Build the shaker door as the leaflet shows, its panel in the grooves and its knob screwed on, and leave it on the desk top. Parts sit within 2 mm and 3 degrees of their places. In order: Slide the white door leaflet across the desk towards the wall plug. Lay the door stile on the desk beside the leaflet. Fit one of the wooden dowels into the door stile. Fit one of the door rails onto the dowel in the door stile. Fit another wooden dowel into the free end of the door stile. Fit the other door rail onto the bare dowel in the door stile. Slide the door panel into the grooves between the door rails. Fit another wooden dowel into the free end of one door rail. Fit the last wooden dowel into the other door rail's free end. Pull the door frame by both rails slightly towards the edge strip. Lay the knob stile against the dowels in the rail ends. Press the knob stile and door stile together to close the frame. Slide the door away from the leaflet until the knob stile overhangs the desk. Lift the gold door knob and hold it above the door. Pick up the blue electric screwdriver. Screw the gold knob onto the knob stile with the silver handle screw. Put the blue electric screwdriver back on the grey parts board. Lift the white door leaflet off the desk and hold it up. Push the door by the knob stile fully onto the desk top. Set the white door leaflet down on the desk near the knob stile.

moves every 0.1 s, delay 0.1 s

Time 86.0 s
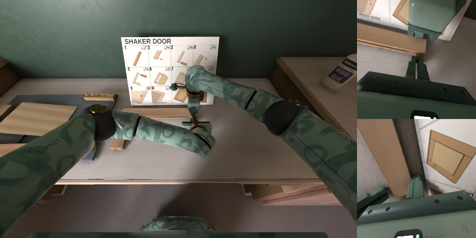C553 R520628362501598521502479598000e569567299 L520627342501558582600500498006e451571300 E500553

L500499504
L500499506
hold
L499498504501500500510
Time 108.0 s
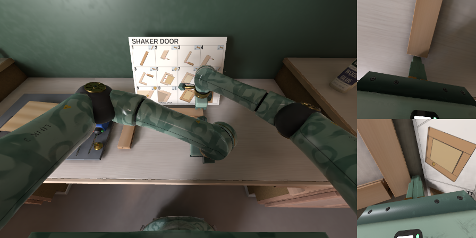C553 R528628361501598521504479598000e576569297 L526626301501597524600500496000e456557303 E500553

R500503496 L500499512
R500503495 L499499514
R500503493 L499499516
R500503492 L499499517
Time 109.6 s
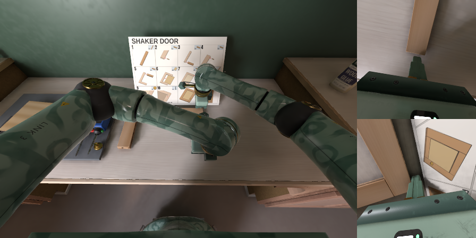C553 R528626362501598521504479598000e576568297 L526621301501597524600500496000e457554304 E500553

R500462499 L500448499
R500458500 L500446499
R500452500 L500445500e499462500
R500449499 L500444499e499462498
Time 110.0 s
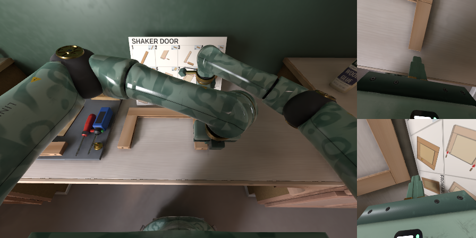C553 R528609362501598521504479598000e578561299 L526599301501597524600500496000e456539306 E500553

R500448499 L500448499e498464497
R500449499 L500467499
R500452499
R499469499
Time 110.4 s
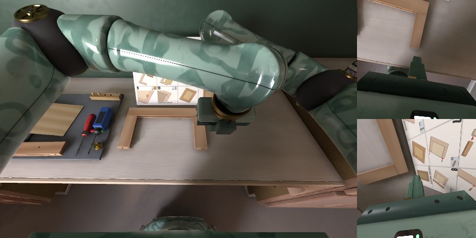C553 R528588362501598521504479598000e579549301 L526582301501597524600500496000e455525305 E500553

R499488500
hold
hold
hold
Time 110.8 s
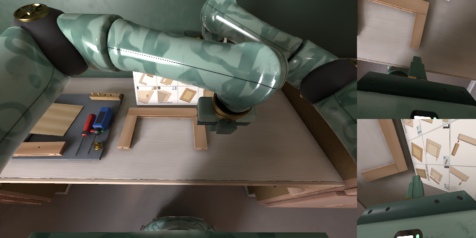C553 R528583362501598521504479598000e579544302 L526582301501597524600500496000e456525305 E500553

B500503500
R500500499 B499509500
B499516500
B498522500
B498529500
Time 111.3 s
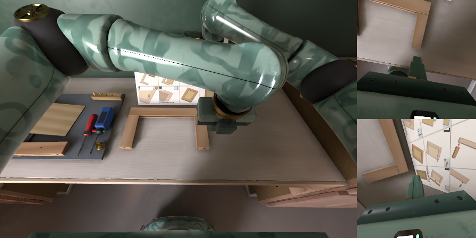C553 R528583362500598521504479598000e579545302 L526582301501597524600500496000e455525305 E500553

B497535500
B497540500
B497546500
L499499499 B497551499
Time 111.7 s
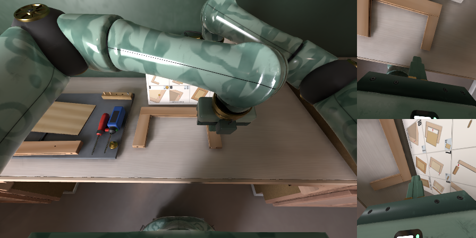C553 R528583362501598521504479598000e579545302 L526582301501597524600500496000e455525305 E500553

B496555499
B495559500
B495563500
B495566500
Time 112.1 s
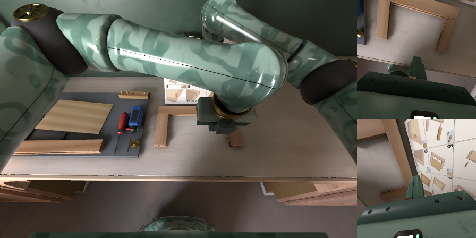C553 R528583362501598521504479598000e579545302 L526582301501597524600500496000e455525305 E500553

B495569500
B495570500
B495571500
B495572500
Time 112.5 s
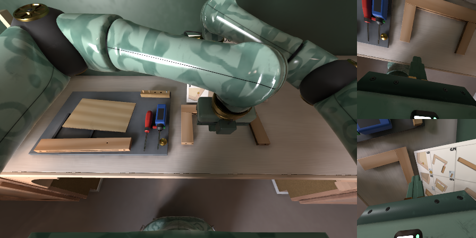C553 R528583362501598521504479598000e579545302 L526582301501597524600500496000e455525305 E500553

B495572500
B494571499
B494569500
B495567500
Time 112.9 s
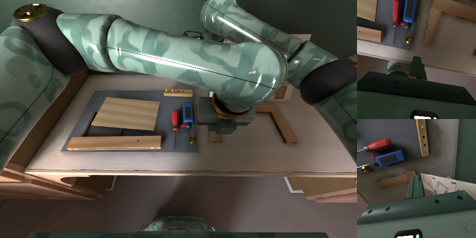C553 R528583362501598521504479598000e579545302 L526582301501597524600500496000e456525304 E500553

B496565500
B496562499
B495558500
B496554500
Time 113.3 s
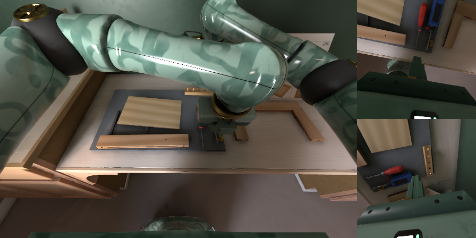C553 R528583362501598521504479598000e579545302 L526582301501597524600500496000e456525304 E500553

B496549500
B497544500
L501500500 B497538500
B498532500
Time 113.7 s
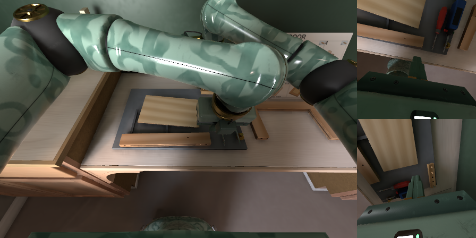C553 R528583362501598521504479598000e579545302 L526582301501597524600500496000e456525305 E500553

B498526500
B498520500
B499514500
hold
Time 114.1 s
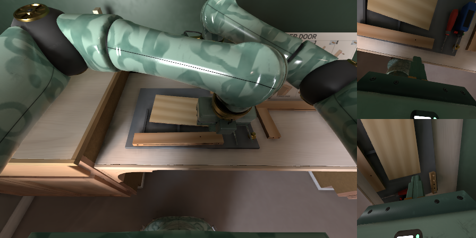C553 R528583362501598521504479598000e579545302 L526582301501597524600500496000e456525305 E500553

hold
hold
hold
hold
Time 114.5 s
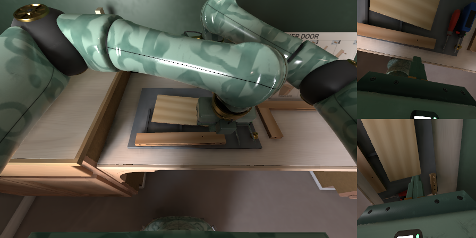C553 R528583362501598521504479598000e579545302 L526582301501597524600500496000e455525305 E500553

hold
hold
R511498485496501502540 L478494514497488498540
R522501471491503505540 L455490528494476496540
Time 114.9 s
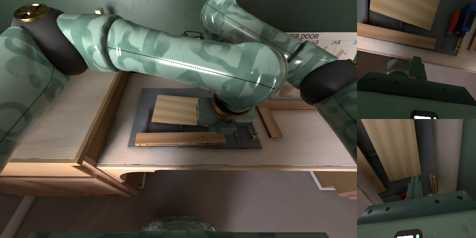C553 R528583362501598521504479598000e579545302 L526582301501597524600500496000e455525305 E500553

R528517468490503505540 L448492535493469494540
R526537472491502505525 L453498535493467495517
R522547477492501504500 L457505535493466495500
R518548482494501503500 L457511536494467495500
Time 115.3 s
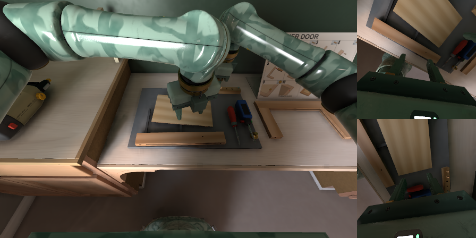C553 R539593349493599508509492599055e595552295 L506580317500599514591495541056e432524306 E500553

R513545486495501502500 L457519535494467495500
R511541488496500502500 L458524534494468495500
R508530491 L461529533494469495500
R505517494499500501500 L462533532495470496500
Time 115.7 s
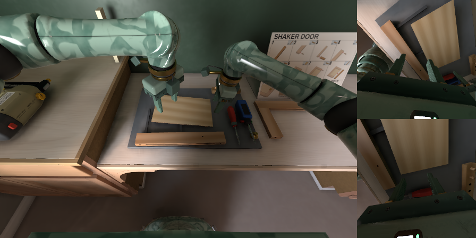C553 R544609344490600502510499600055e599560291 L491587330502600506567494574056e421528304 E500553

R502506498 L464537530496472496500
R501502499 L467539528497474496500
L472538525497477496500
L476534521498481497500
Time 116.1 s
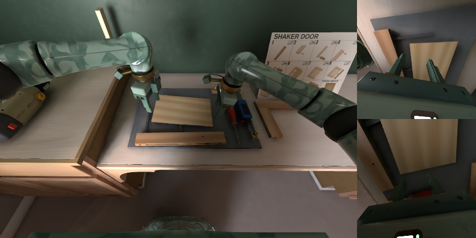C553 R545614343489599501509500600055e600563289 L477602343507600500531498595056e413538303 E500553

L484524514499487498500
L491514508500493499500
L496506504500497499500
L499501501
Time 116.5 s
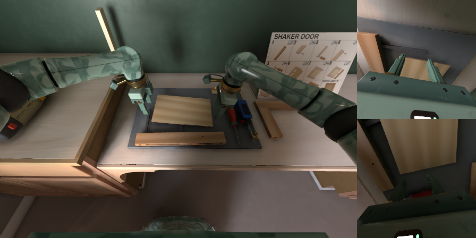C553 R545614343489599501509500600055e600563289 L469613350510599499511500599056e412545302 E500553

hold
hold
hold
hold
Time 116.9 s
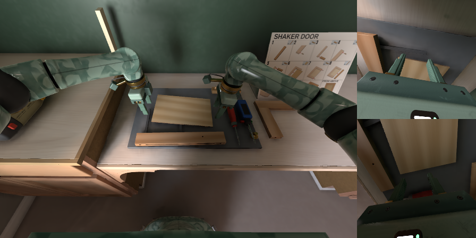C553 R545614343489599501509500600055e600563289 L469614350511599499510500600056e411546302 E500553

hold
hold
L501499499
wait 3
R504511502499500495500 L502511501501500508500
R507523504499499491500 L504522503501500514500
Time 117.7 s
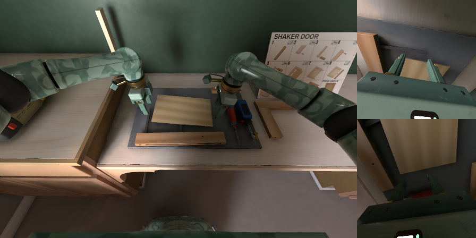C553 R545614343489599501509500600055e600563289 L469614350511599499510500600056e412546302 E500553

R506526503500499493500 L505523502501500512500
R502521501500500497500 L502517501
R500515499 L499511499
R500511499 L499509499
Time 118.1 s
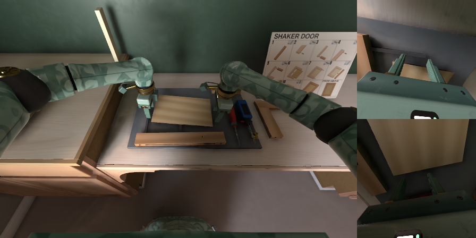C553 R547623344498600500509500600055e596566290 L471622351497600500510500600056e420548304 E500553

R500507499 L500508500
L500511500
R500504500
hold
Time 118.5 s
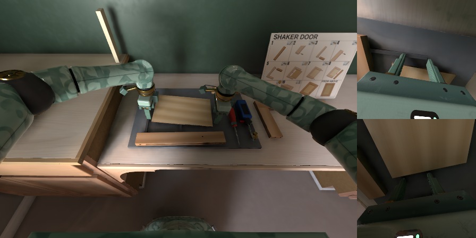C553 R547625345498600500509500600055e595568290 L471623352497600500510500600056e421550305 E500553

hold
L500503500
L501496500
L505490500
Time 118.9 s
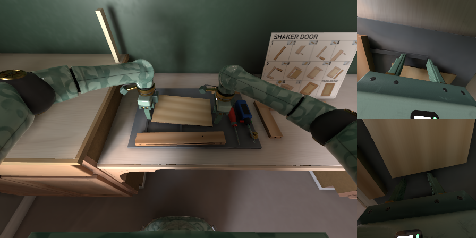C553 R547625344498600500509500600055e595567290 L471623351496600499510501600056e421549305 E500553

L509487500
L511493499
L509501499
L501503500
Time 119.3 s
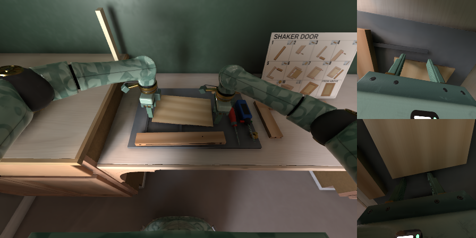C553 R547625344498600500509500600055e596567290 L474620351497600501510500600056e422548305 E500553

L494501501
L491500501
L491501501
L494504501
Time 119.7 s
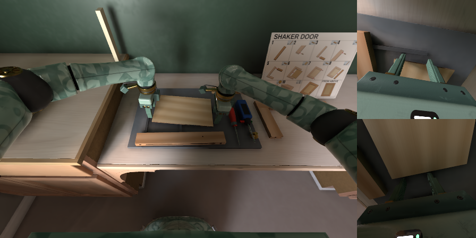C553 R547625344498600500509500600055e596567290 L472621351497600501510500600056e421548305 E500553

L498506500
L500508500
L500509500
L500509501
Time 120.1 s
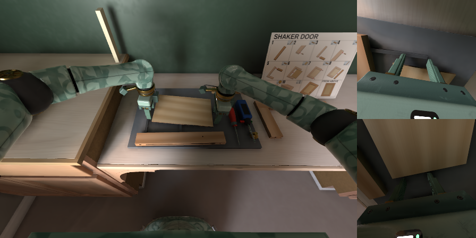C553 R547625344498600500509500600055e596567290 L471623351497600501510500600056e420549304 E500553

L500511500
L500511500
hold
hold
